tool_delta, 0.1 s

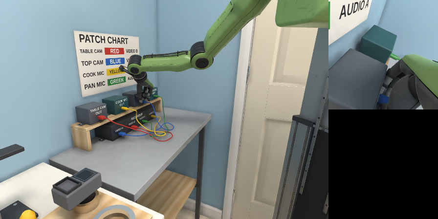R -117 247 984, -17 98 8, 52 2 86, 14, tips 11 33 124, 23 61 125, 5 63 123, -10 43 56. Base. Camera 1174, 0 29 96, 100 1 0

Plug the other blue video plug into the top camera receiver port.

R504500501501501500486t509520493i499490497m500492497r500500500 B500500500
